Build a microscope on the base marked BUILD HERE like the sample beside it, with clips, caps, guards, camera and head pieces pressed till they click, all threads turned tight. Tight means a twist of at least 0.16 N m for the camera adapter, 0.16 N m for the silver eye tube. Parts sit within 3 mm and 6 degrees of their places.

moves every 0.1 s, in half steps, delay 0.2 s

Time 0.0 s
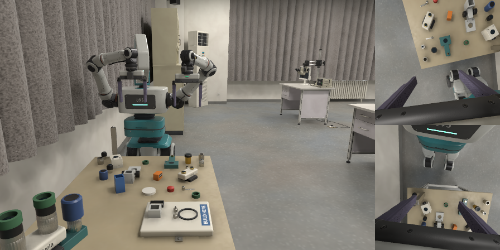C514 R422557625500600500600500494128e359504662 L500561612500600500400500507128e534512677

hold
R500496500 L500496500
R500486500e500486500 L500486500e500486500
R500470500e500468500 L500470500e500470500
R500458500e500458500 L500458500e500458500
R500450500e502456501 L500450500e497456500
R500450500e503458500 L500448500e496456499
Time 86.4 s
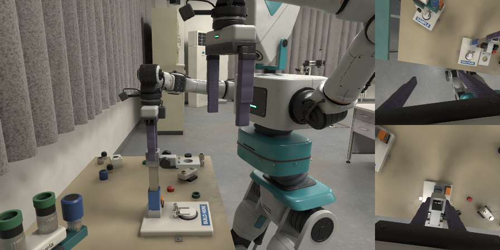C514 R472578457500600500499500600041e487523529 L521530388500600500469500595128e593480381

R500508500
R502508501
R502504501
hold
R500498500500500497500
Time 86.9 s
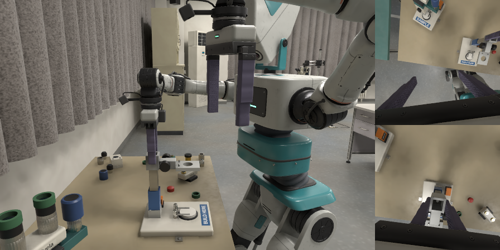C514 R472581457501600500499500600041e486525530 L521530388500600500469500595128e593480381

hold
hold
R501504498
R501514498
R500534500
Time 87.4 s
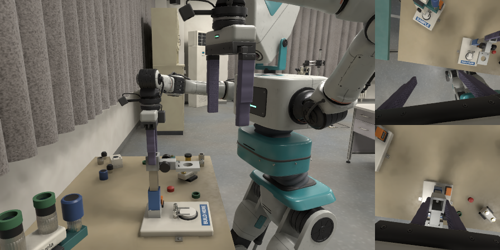C514 R472581457501600500499500600041e486525529 L521530388500600500469500595128e593480381

R500552500
R502558501
R502554501
R502542501
R500530500
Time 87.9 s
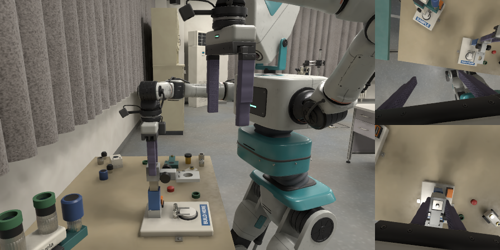C514 R472593456501600500499500600041e485532530 L521530388500600500469500595128e593480381

R500516500
R500506500
hold
hold
R502502501500500500517
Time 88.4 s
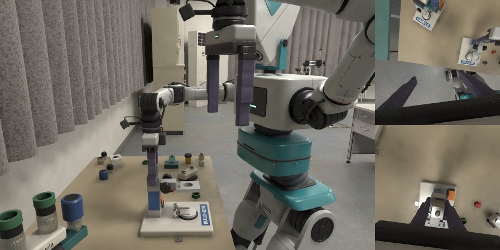C514 R472600456501600500499500600041e485534530 L521530388500600500469500595128e593480381

hold
hold
hold
hold
hold
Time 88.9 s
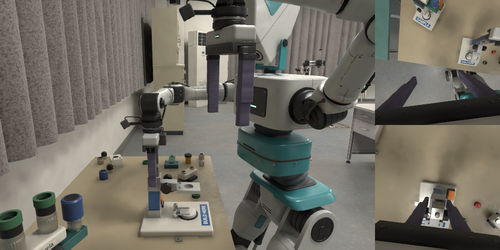C514 R472600457501600500499500600058e485534530 L521530388500600500469500595128e593480381

R500494500
R500484500
R498462499
R498432499
R506414502
R515418510
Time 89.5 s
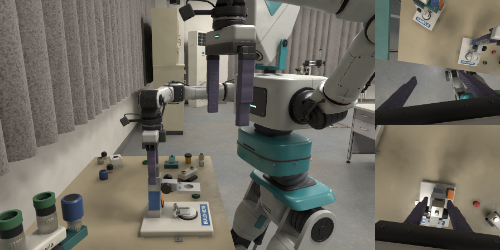C514 R472594457501600500499500600058e486530530 L521530388500600500469500595128e593480381

R533440526
R558468549500502500500
R572498570500504500500e488492572
R569528586501504498500e488510588
R556554596501504498500
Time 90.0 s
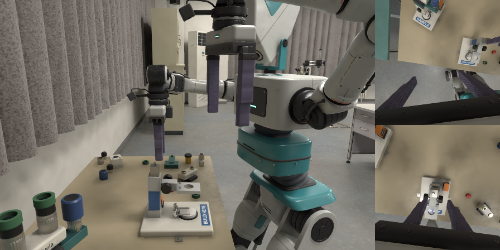C514 R482578464500600499500501600058e484523541 L521530388500600500469500595128e593480381

R533572599501504498500
R512582600503504497500
R493584597501504498500
R478586595501504498500
R466586590501504498500
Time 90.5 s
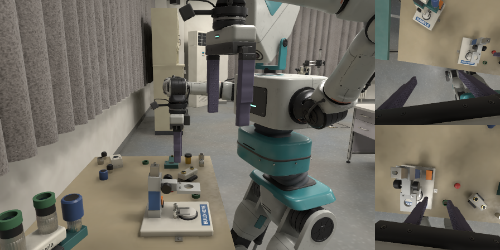C514 R491595491500600500504500600058e485534569 L521530388500600500469500595128e593480380

R463586575
R468586556
R477580535
R489564514502502501500
R497542503
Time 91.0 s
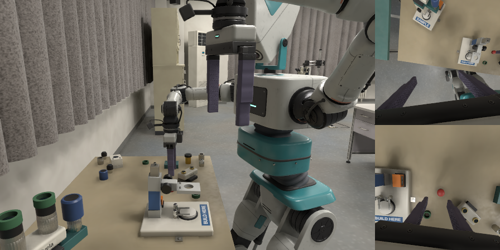C514 R483619511501600500506500600058e491544586 L521530388500600500469500595128e593480380

R500522500
R500510500
hold
hold
hold
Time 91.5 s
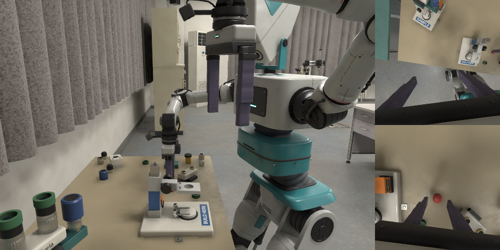C514 R482627512501600500507500600058e492547585 L521530388500600500469500595128e593480381

R500508500500500500492
R500520500e498500499
R500534500
R500540500499500502500
R500532500
R499516502
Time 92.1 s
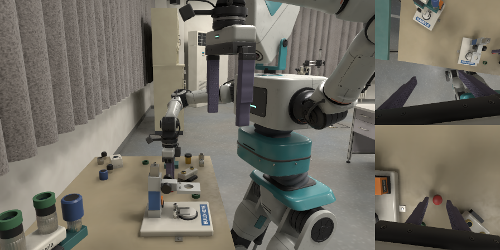C514 R482631512501600500507500600050e491548584 L521530388500600500469500595128e593480381

R500506500
R500502500
hold
hold
R500500500500500500460
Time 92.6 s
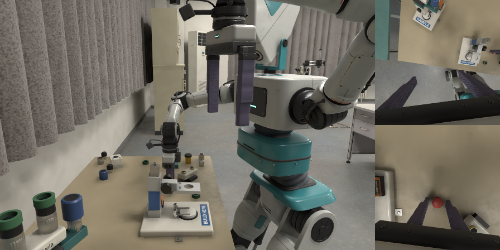C514 R482636512500600500507500600050e492550584 L521530388500600500469500595128e593480381

R500500500500500500460
R500500500500500500460
hold
R500500500500500500464
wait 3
R500494500
R500484500
R500460500
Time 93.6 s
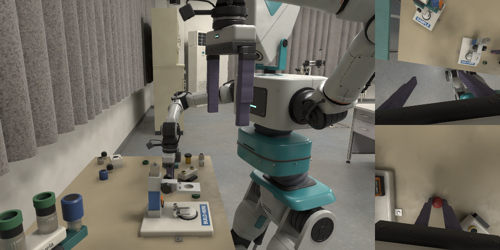C514 R482636512500600500507500600030e492550584 L521530388500600500469500595128e593480381

R500430500
R498406493
R498396483500498500500
R494396462
R490400436503498500500e469450437
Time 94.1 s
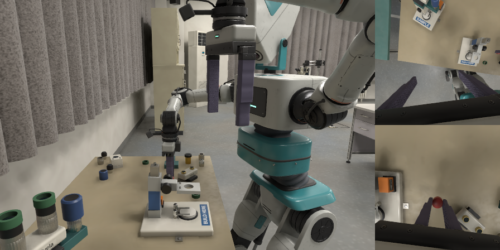C514 R482621511500600499507501600030e492544586 L521530388500600500469500595128e593480381

R486404415503496500500
R485410403500496500500
R487416402499496502500
R485416401497496503500
R485422398497496503500
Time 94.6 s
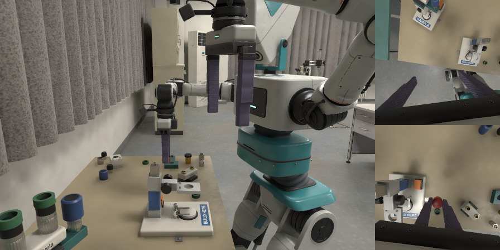C514 R479592490500600500504500600030e484529562 L521530388500600500469500595128e593480381

R483434394500496503500
R485460401500496503500
R488496416497496503500
R490518443
R491522470499498502500
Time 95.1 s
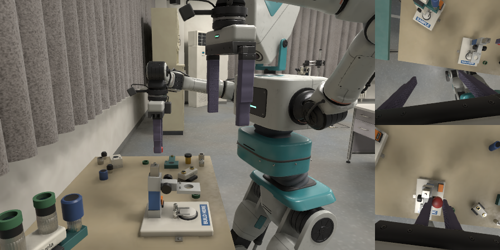C514 R475575463498600501500499600030e486521534 L521530388500600500469500595128e593480381

R494516488
hold
R500502500
hold
hold
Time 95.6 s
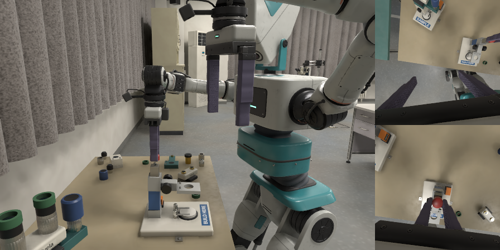C514 R473579456498600500498500600030e486523530 L521530388500600500469500595128e593480381

R500502500
R500506500
R500508500
R500508500
R500508500499502502500
R500510500
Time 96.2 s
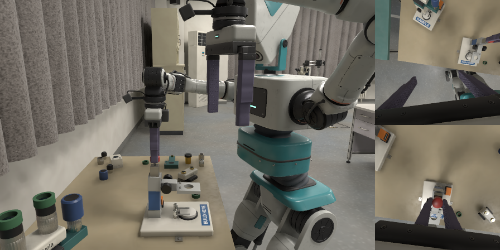C514 R474580456498600500498500600030e486523530 L521530388500600500469500595128e593481381

R499510502500500500500
R497510500
R500510500
R501510498
R500510500
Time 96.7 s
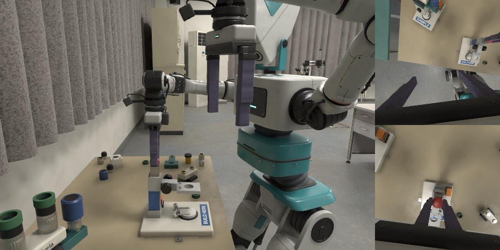C514 R473583456497600500499500600030e486525530 L521530388500600500469500595128e593481381

R500512500
R500516500
R500520500
R500524500
R500528500
R500532500
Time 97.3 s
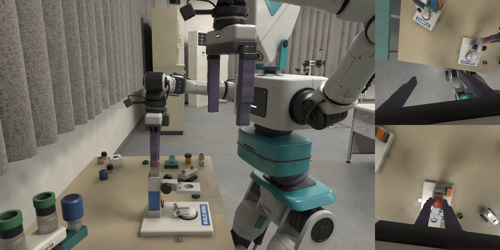C514 R473584456497600499499501600030e486525531 L521530388500600500469500595128e593480381

R500536500
R497502497500500500500
R500502500501500498500
hold
hold
